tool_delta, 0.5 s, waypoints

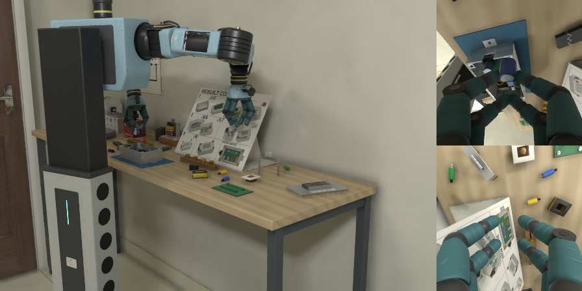R 70 280 1693, 0 100 0, -86 0 -51, 22, tips 19 -19 131, 19 19 131, -19 19 131, -19 -19 131. L -335 347 1978, 14 91 -39, 90 4 43, 14, tips 19 13 129, 19 -17 130, -19 -4 130, -19 5 130. Base. Camera 461, 0 21 98, 100 1 0

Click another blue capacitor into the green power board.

R500500500500500500499i500500500m500501500r500499500 L433459572525485548486t500474485i500543469m500540464r500460464 B500500500
